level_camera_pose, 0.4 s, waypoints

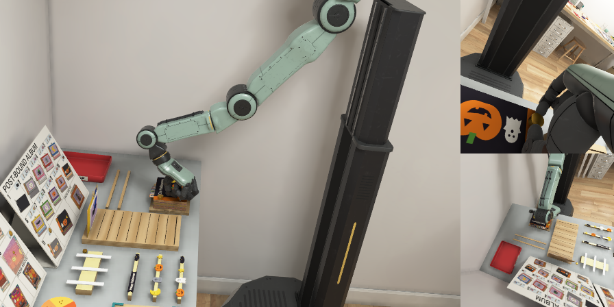R -55 1018 1576, 3 100 -1, 96 -3 -27, 8, tips 23 37 128, 24 73 130, 8 55 76, -14 52 68. Base. Camera 1071, 6 46 89, 99 -12 0
R486754644503600499596497473008t500500500i500500500m500500500r500500500 B500500500

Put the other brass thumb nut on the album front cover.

R486754643503600499596497473000t500505498i501494497m500499501
